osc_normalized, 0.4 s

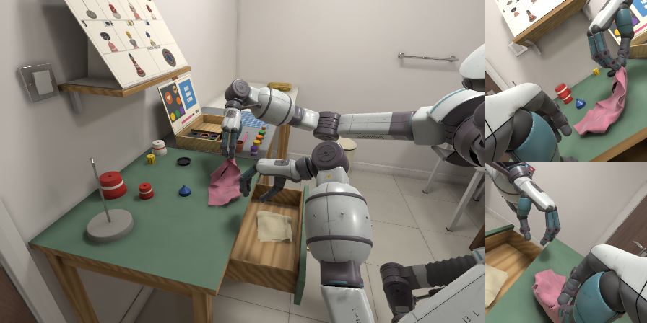R 845 -149 905, -1 23 -97, -1 97 23, 0, tips 22 52 150, 30 69 153, 6 69 153. L 709 44 882, 39 0 -92, -92 0 -39, 34, tips 21 -31 153, 29 -85 154, 6 -85 154. Base. Camera 611 691 1359, 19 -85 -49, -97 -24 3

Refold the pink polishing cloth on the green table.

[0.000, 0.000, 0.000, 0.000, 0.000, 0.000, 0.99, 0.000, 0.000, 0.000, 0.000, 0.000, 0.000, 0.000, 0.000, 0.000, 0.165, 0.053, -0.030, 0.000, 0.439, -0.003, 0.44, 0.000, 0.000, 0.000, 0.000, 0.000, 0.000, 0.000, 0.000, 0.000, 0.000, 0.000, 0.000]
